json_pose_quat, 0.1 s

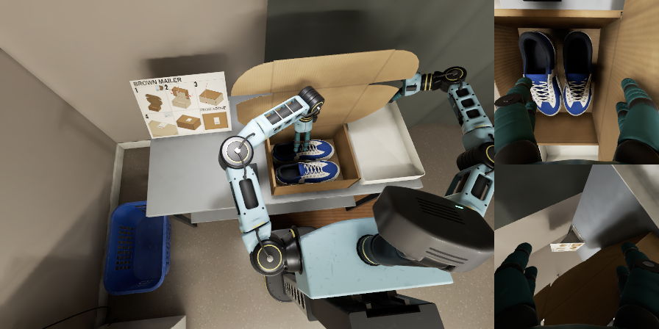R 652 -304 299, 39 78 -48, -55 -22 -81, 112, tips 19 -66 131, 19 66 131, -19 66 131, -19 -66 131. L 509 45 231, 0 0 -100, 100 0 0, 112, tips 19 66 131, 19 -66 132, -19 -66 132, -19 66 131. Base. Camera 72 272 1060, 37 -1 -93, -10 -99 -3
{"right": {"position": [0.652, -0.304, 0.299], "rotation": [0.507, -0.782, 0.362, -0.016], "gripper": 0.112, "thumb": [0.019, -0.066, 0.131], "index": [0.019, 0.066, 0.131], "middle": [-0.019, 0.066, 0.131], "ring": [-0.019, -0.066, 0.131]}, "left": {"position": [0.509, 0.045, 0.231], "rotation": [0.001, -0.708, -0.706, -0.001], "gripper": 0.112, "thumb": [0.019, 0.066, 0.131], "index": [0.019, -0.066, 0.132], "middle": [-0.019, -0.066, 0.132], "ring": [-0.019, 0.066, 0.131]}, "base": [0.000, 0.000, 0.000]}

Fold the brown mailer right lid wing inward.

{"right": {"position": [0.613, -0.300, 0.296], "rotation": [0.508, -0.777, 0.370, 0.027], "index": [0.019, 0.067, 0.131]}, "left": {"position": [0.507, 0.043, 0.232], "rotation": [0.000, -0.708, -0.706, -0.001], "index": [0.019, -0.066, 0.131]}}
